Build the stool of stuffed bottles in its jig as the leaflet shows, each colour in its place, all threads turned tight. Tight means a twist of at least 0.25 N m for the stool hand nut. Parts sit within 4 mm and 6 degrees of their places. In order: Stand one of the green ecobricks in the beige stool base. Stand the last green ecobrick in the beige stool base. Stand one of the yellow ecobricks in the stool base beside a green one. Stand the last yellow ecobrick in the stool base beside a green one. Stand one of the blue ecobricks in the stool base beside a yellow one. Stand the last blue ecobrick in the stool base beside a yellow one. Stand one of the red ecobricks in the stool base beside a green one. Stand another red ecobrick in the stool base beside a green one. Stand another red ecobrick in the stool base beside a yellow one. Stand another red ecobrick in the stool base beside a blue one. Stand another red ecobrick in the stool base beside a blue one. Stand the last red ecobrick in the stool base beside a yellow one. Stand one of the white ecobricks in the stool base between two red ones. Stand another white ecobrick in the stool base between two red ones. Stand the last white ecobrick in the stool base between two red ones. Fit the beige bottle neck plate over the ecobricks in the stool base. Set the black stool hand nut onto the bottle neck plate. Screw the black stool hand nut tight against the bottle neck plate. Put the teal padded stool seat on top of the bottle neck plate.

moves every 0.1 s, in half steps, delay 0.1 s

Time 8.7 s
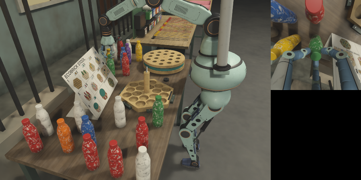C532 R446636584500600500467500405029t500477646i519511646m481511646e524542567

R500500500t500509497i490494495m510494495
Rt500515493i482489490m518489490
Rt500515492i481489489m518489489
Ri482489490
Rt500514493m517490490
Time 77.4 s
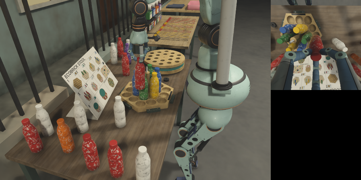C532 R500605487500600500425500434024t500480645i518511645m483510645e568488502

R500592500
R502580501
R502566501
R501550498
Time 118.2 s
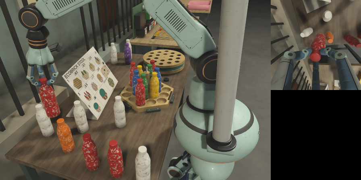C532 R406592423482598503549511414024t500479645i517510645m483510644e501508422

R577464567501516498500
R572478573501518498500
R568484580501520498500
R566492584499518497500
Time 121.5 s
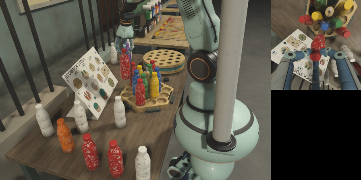C532 R478602511486598511493510401024t500479645i518510645m483509644e532495447

R500594500
R500580500500500500500
R501566498
R501552498
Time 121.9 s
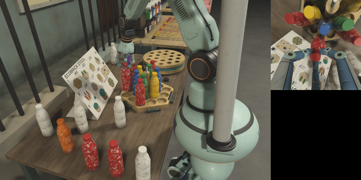C532 R478623511487598511493510401024t500479645i517510645m483509644e525501456

R500538500
R500530500
R501526498
R501514498
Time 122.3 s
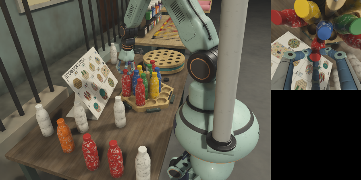C532 R478632511487598511493510401024t500479645i517510645m483509644e521505460

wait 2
Rt500508497i492494496m508494496
Rt500501500i499500500m501500500
Rt500498500i502501500m498501500
Rt500497500i502501500m498501500
hold
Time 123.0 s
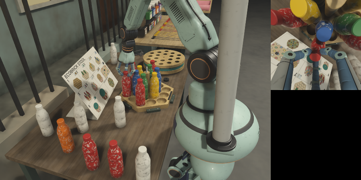C532 R478634511486598511493511401027t500478646i518511646m481510645e520506461

hold
hold
hold
hold
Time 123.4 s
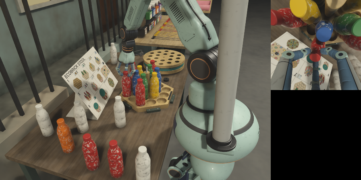C532 R478634511487598511493510401030t500475646i520511646m480511645e520506461

hold
R499476497t500494500i507504500m493504500
R496452491t500493500i508505500m492505501
R490444463498502499500t500493501i508505501
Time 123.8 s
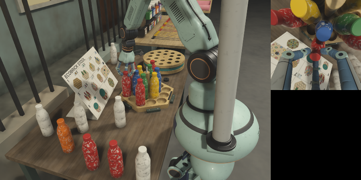C532 R478632511487598511493510401032t500474646i520511646m479511645e521505460

R482450433496504498500
R475470411496506498500m498502501
R474492402496506498500t500499500
R473502399497506496500
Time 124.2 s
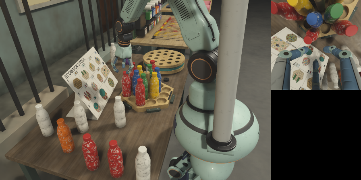C532 R474622498488599510490509401048t500468647i528516646m472515646e524498449

R472504396496506495500
R473502399495506497500
R474502397496506500500
R474502397496506498500
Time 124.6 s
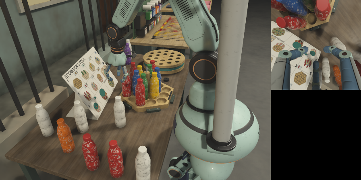C532 R469623475491599509486508401049t500467647i528516646m472516646e523496440

R472504396495506497500
R473504399495506497500
R474504397495506497500
R474504397495506497500
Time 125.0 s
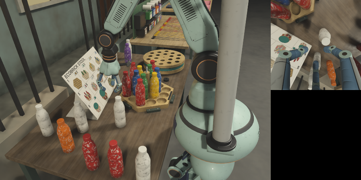C532 R463623453493600507481506402049t500467647i528516646m472516646e521495432

R472504396495506497500
R473502399495506497500
R473502399494506499500
R473504399494506499500
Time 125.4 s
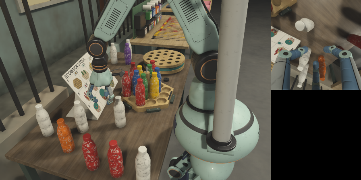C532 R458624430496600505477504403049t500467647i528516646m472516646e517497425

R472504396495506497500
R473504399496506498500
R474502402496506498500
R477502408495506497500
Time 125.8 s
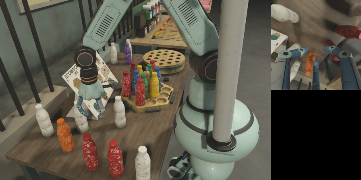C532 R452625407498600503472502404049t500467647i528516646m472516646e512500416

R479502421495506497500
R484502441
R490502460
R494500481
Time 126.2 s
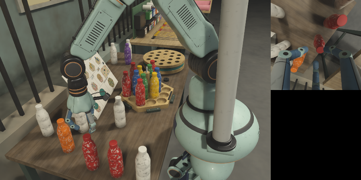C532 R448625390500600501469501405049t500467647i528516646m472516646e507503409

hold
hold
hold
hold
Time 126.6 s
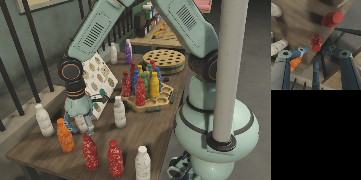C532 R447625387500600500469500405049t500467647i528516646m472516646e507504408

R501518498500502500500
R501536498t500505500i496498500m504498500
R501542498
R499538497t500505500i496498500m504498500
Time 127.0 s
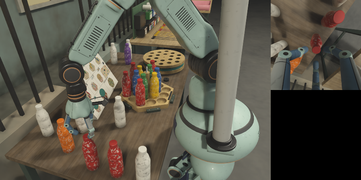C532 R447629387500600500468500405048t500468647i528516647m472516646e505505407

R501534498t500505500i496498500m504498500
R500526500t500505500i496498500m504498500
R500514500i496498500m504498500
R500504500t500502499i497498499m503498499
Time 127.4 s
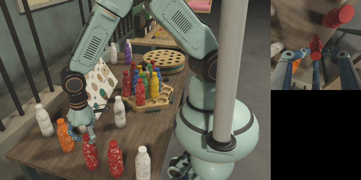C532 R447637387500600500468500405036t500475647i523513647m477513646e501509406

Rt500508497i490494496m510494496
Rt500503499i497498499m503498499
Rt500507498i492495497m508495497
Rt500512495i485491493m514492493
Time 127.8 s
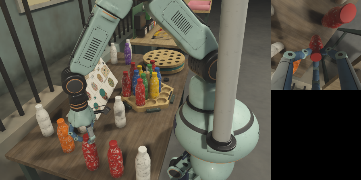C532 R447637387500600500468500405026t500479646i518511645m482511645e500509406

Rt500516493i481489489m518489490
Rt500515493
hold
Ri483490490
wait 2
R500474500
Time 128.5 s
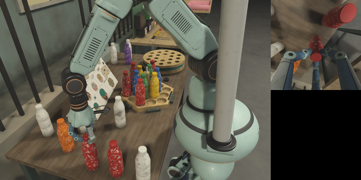C532 R447637387500600500468500405024t500480645i517510645m483510645e500509406

R503444504
R509420512500502500500
R521408525
R534408541500504500500
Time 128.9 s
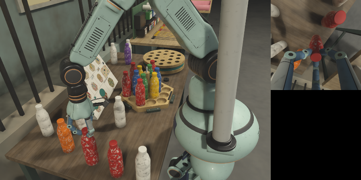C532 R448627388500600500467500406024t500480645i517510645m483510645e507504408

R549424556498508499500
R560444566499510497500
R567460575501512498500
R568470580501512498500
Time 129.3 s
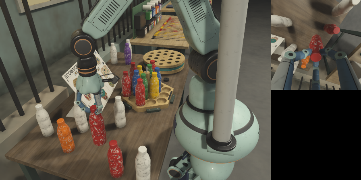C532 R458610400500600499462499407024t500480645i517510645m483510645e524493416

R570472581501510498500
R569474578501508498500
R571474579501508498500
R570474581503510499500
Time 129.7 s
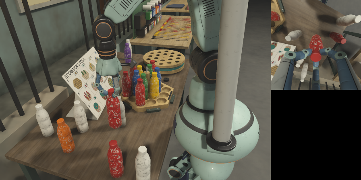C532 R473604417499600499455499411024t500480645i517510645m483510645e541487422

R570474581503510499500
R570474581501508498500
R570474581501508498500
R569474583502510496500
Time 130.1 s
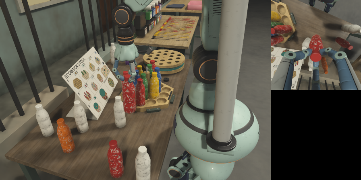C532 R489598435499600499449498414024t500480645i517510645m483510645e558485421

R570476581502510496500
R571474584503510499500
R571474584503510499500
R568476585502510496500
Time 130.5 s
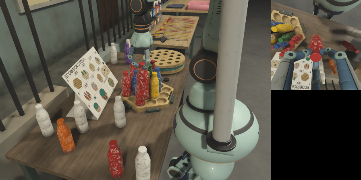C532 R504593452499600499443498418024t500480645i517510645m483510645e567485413

R564478587502512496500
R562482591502512496500
R559484593501512498500i484489491m518490490
R557484597501510498500
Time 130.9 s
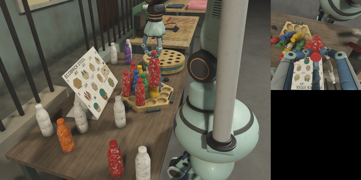C532 R518588471499600499436499423024t500480645i517510645m483510645e563485409

R552486597502508496500
R548490601502508496500
R544492603501506498500
R542494607503508499500
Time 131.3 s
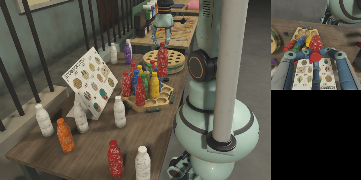C532 R529585491500600499431499428024t500480645i517510645m483510645e554485418

R539496605503508499500
R533498599501508498500
R525500589501508498500
R516502568
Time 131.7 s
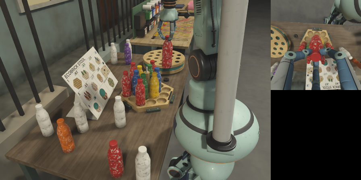C532 R538583513500600498427499432024t500480645i517510645m483510645e550487436

R511502542503502499500
R506500522503502499500
hold
hold
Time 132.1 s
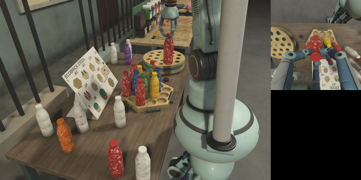C532 R540584524500600499425499434024t500480645i517510645m483510645e550489445

hold
hold
R499520497
R498544495
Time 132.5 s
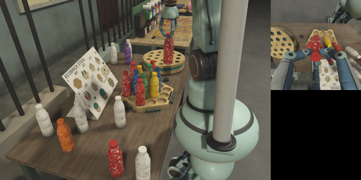C532 R540584524500600500425500434024t500480645i517510645m483510645e550489445

R497566496502500501500
R499582497
R499592497
R499594497
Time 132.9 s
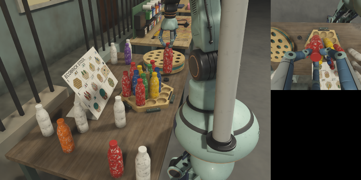C532 R540600523500600500425500434024t500480645i517510645m483510645e549491450

R501594498
R501594498
R500582500
R500568500
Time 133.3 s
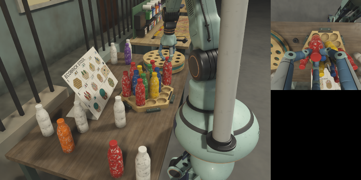C532 R540621523500600500425500434024t500480645i518510645m483510645e546496461

R500552500
R501538498i483491491m516489491
R499530497
R498526499
